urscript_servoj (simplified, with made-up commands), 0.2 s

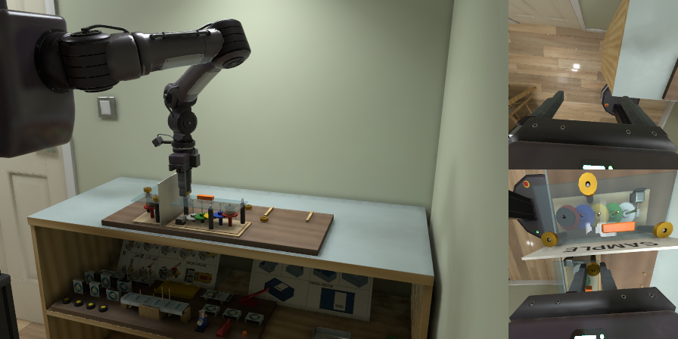R joints 102 42 -125 104 -62 2 -124, 456 -212 107, -1 0 -100, 100 6 -1, 24. L joints 142 57 -147 93 -78 25 115, 481 421 290, 0 0 -100, 0 -100 0, 110. Torso joints 837. Base. Camera -648 -799 497, 92 31 -25, 32 -95 0
right: servoj([1.7760, 0.7405, -2.1748, 1.8137, -1.0854, 0.0420, -2.1677])
right: rq_move(200)
left: servoj([2.4717, 0.9913, -2.5688, 1.6155, -1.3630, 0.4335, 2.0060])
left: rq_move(0)
set_torso([0.837])
set_base([0.000, 0.000, 0.0000])

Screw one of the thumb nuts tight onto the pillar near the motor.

right: servoj([1.7213, 0.7692, -2.0967, 1.8094, -1.1352, 0.0123, -1.7198])
right: rq_move(207)
set_base([0.000, 0.000, -0.0003])
